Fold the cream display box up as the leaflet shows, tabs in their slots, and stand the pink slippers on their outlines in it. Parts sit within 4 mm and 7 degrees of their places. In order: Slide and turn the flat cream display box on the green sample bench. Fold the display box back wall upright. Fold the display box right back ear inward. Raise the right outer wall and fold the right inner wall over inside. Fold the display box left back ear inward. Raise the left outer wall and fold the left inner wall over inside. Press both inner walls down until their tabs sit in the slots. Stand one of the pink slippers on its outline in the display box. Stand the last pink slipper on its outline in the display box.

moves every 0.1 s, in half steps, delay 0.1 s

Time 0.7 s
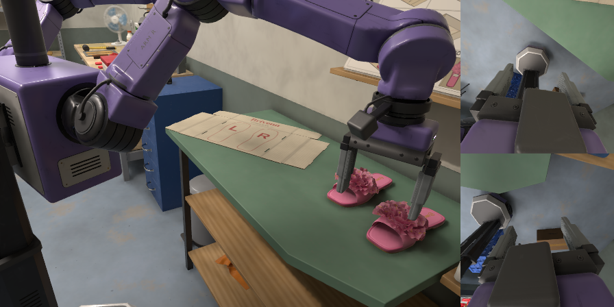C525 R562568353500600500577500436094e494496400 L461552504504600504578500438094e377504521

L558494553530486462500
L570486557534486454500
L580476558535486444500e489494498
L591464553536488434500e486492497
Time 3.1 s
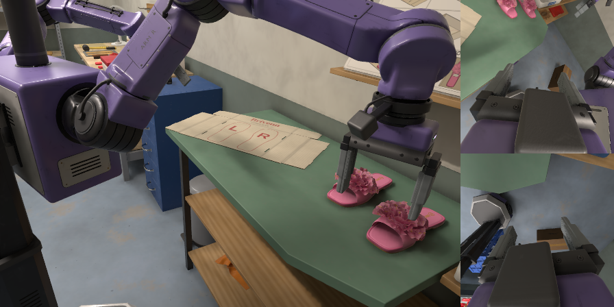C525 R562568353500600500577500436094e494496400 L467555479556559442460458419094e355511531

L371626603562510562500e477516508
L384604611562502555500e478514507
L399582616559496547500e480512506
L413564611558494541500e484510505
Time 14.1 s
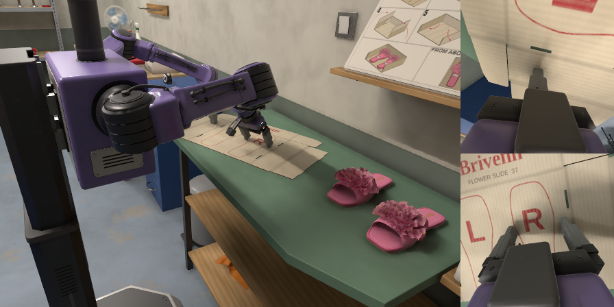C525 R533624533534586538575500434094e522544435 L489626585513598515435520427000e404543573

R471512426498514501500 L501508450500516500500
R471512426498514501500 L501508450498516501500
R469512427497516502500 L501508450498516501500
R469512427497514502500e511476469 L501508450498516501500
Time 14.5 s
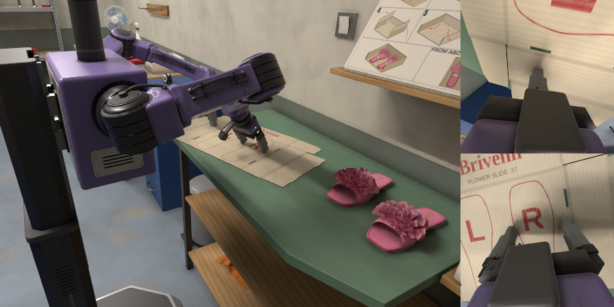C525 R528624522537586536569500428094e524537430 L489626578514598514429520432000e403542572

R469512427497516502500 L501508447498516501500
R469512427497514502500 L501508447498514501500
R471512426497514502500 L500508445498514501500
R469512427498514504500 L502508444498514501500
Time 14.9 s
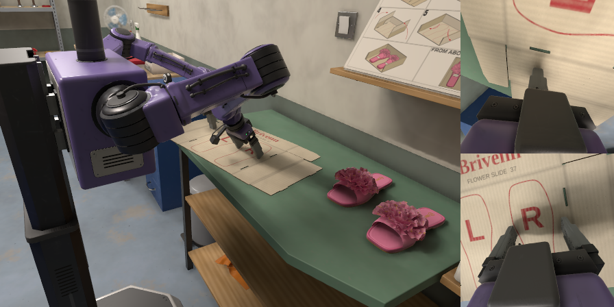C525 R524624512540586533563500422094e525533426 L489626570515598513424520438000e403541572

R468512425498516504500e505482475 L502508444498516501500
R469512427497516502500e505484478 L503508446498516501500
R470512431497514502500 L502508448498516501500
R478512448497510502500 L503508460
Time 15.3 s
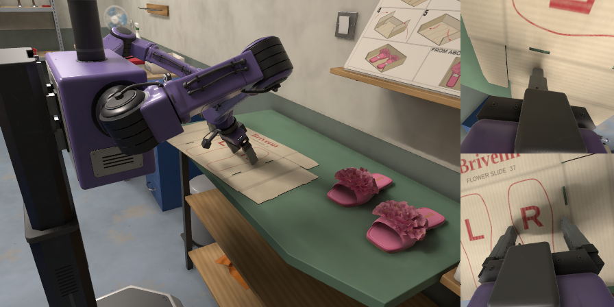C525 R519624501542586529556500417094e525530422 L489626562516598512419519445000e405540572

L500508474
hold
hold
hold
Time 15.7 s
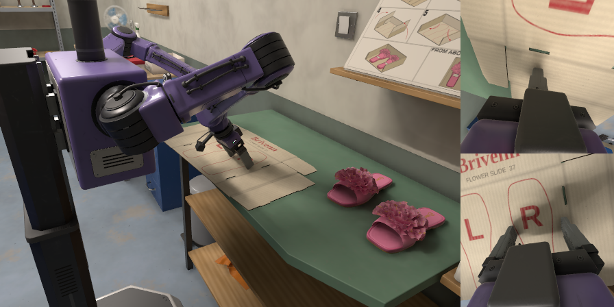C525 R517624496543586527554500416094e525529421 L489626559516598511417519448000e405540572

R496512486499502503500 L501506490497502499500e497510502
R490512478499504503500 L500506481497504499500
R484512460499508503500 L498506468497508499500
R476512449497510502500 L499508458500510500500
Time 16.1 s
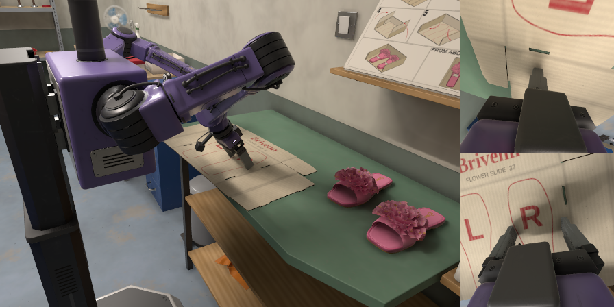C525 R516624495543586527553500415094e525528420 L489626557516598510417519448000e405541572

R473512439497512502500 L499508451500512500500
R472512435497512502500 L500508448500512500500
R473512436498512504500e501492487 L500508448498512501500
R476512444498510504500e501498490 L501508454498512501500
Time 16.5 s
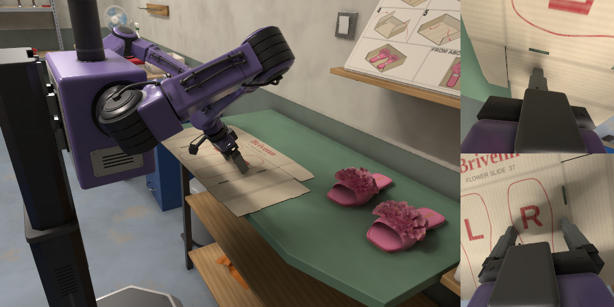C525 R512624487545586524548500412094e524525419 L488626550517598510414520453000e407540572

R485512462498508504500
R492512481 L507502486498504501500
L527474501498496501500
R502510499 L554444506497492499500
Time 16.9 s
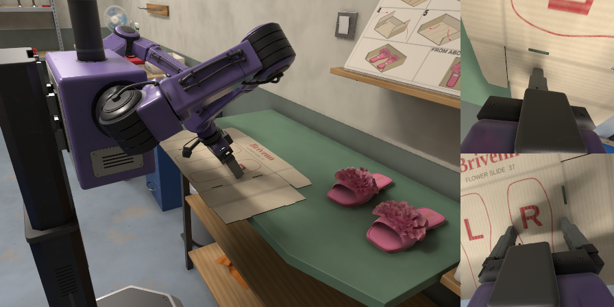C525 R509624481546586522544500410094e525524418 L488626546517598509412519457000e409539571

L594434487499490498500e571466478
L621446459e610474464
L640468433e638480449
L648482419e648492435
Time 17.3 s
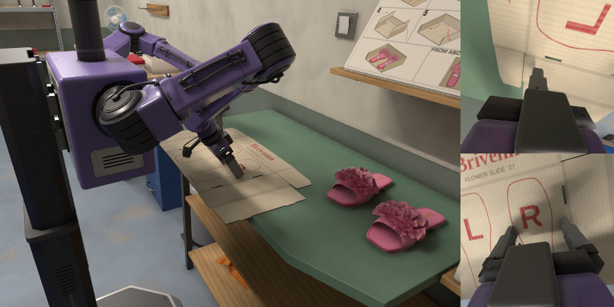C525 R509624481545586522544500410094e525524417 L502617544517598509414519453000e422535567

L649490410e645500423
L647492407e640510411
L648496404e634522401
L645498404e626536392
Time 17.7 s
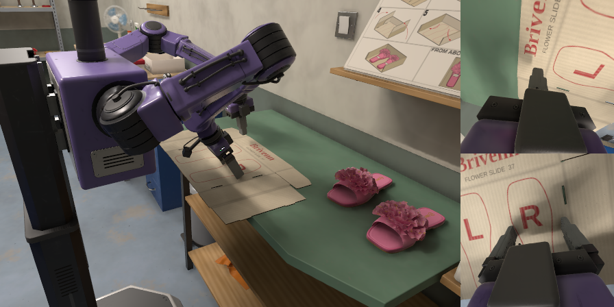C525 R509624481545587522544500410094e525524418 L524615530516598509414519453000e445535554

L637506406
L626516411
L617528415
L605538423
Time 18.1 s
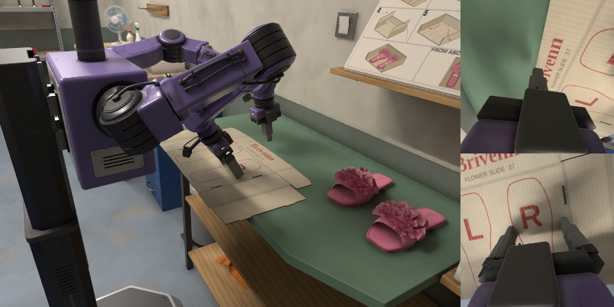C525 R509624481545587522544500410094e524524417 L545616516516598509414518453000e461543535

L576532444
hold
hold
L506504501
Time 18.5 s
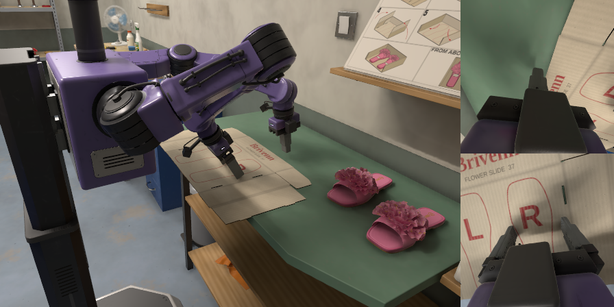C525 R509624481545587522544500410094e524524418 L556620507516598509414519453000e468549522

hold
hold
hold
L498522497500502500500
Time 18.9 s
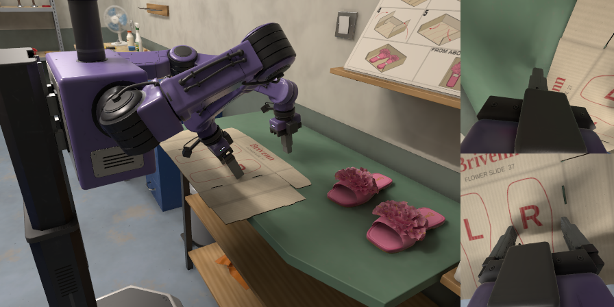C525 R509624481545587522544500410094e525524417 L557621507517598509414519453000e468550522

L493540493
L488544489
L486534490
L481516489499500503500e494502516
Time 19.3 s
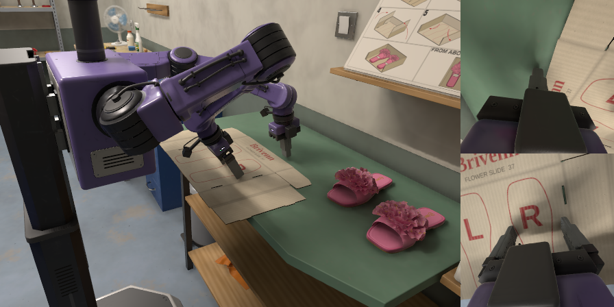C525 R509624481545587522544500410094e525524417 L555626506517598509414519453000e468551523

L478506488498502504500
L480496491
L486486493
L487470492497500507500
